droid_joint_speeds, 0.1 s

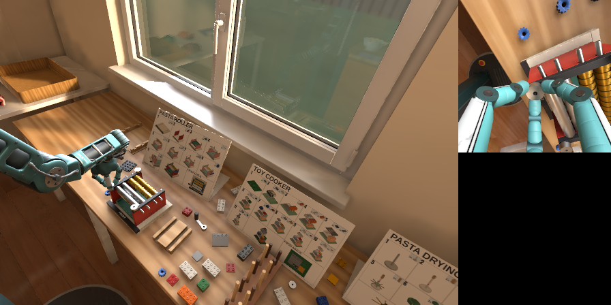R joints -35 17 63 38 -93 71, 342 265 131, 0 0 -100, 78 -62 0, 19, tips 0 -17 153, 16 9 153, -15 8 152. Torso joints 833. Base. Camera 286 -519 918, 49 59 -64, 82 -57 10

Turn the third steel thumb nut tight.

[-0.05, -0.47, 0.67, -0.01, 1.20, 1.79, 0.97, 0.000, 0.000, 0.000, 0.000, 0.000, 0.000, 0.000, 0.000, 0.000, 0.000, 0.000, 0.000, 0.00]
